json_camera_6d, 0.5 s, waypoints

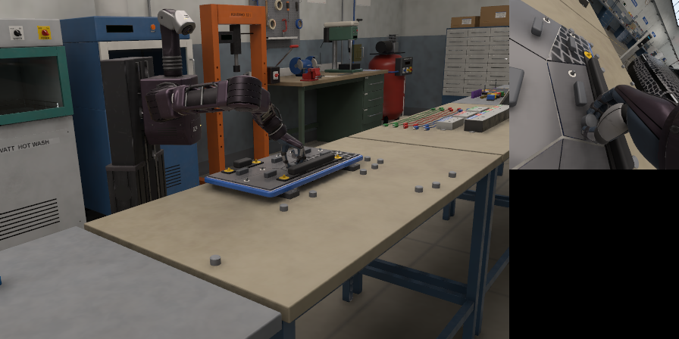R 130 -16 1617, 3 96 26, 99 -7 15, 18, tips 13 22 104, 20 53 105, 6 52 105, -8 34 52, -18 34 47. Base. Camera 468, -3 -96 -26
{"arm": {"position": [0.130, -0.016, 1.617], "rotation": [-0.165, -0.252, 0.954, 0.986, -0.075, 0.151], "gripper": 0.018, "thumb": [0.013, 0.022, 0.104], "index": [0.020, 0.053, 0.105], "middle": [0.006, 0.052, 0.105], "ring": [-0.008, 0.034, 0.052], "little": [-0.018, 0.034, 0.047]}, "base": [0.000, 0.000, 0.000]}

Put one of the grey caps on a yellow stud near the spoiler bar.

{"arm": {"position": [0.130, -0.014, 1.617], "rotation": [-0.165, -0.253, 0.953, 0.986, -0.075, 0.151], "gripper": 0.027, "thumb": [0.013, 0.016, 0.105], "index": [0.020, 0.058, 0.106], "middle": [0.006, 0.058, 0.106], "ring": [-0.008, 0.035, 0.052], "little": [-0.018, 0.034, 0.047]}, "base": [0.000, 0.000, 0.000]}
